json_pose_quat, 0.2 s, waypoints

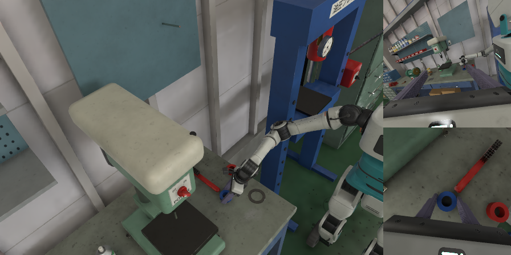R 535 -538 868, 24 -35 -91, -83 -55 0, 61. L 362 350 1336, 37 -93 -7, -91 -35 -23, 128. Camera 1128 3 2107, -46 -56 -69, -71 70 -10
{"right": {"position": [0.535, -0.538, 0.868], "rotation": [0.101, 0.860, -0.461, 0.191], "gripper": 0.061}, "left": {"position": [0.362, 0.350, 1.336], "rotation": [0.315, 0.555, -0.476, 0.605], "gripper": 0.128}}

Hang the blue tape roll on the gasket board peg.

{"right": {"position": [0.534, -0.538, 0.868], "gripper": 0.051}}
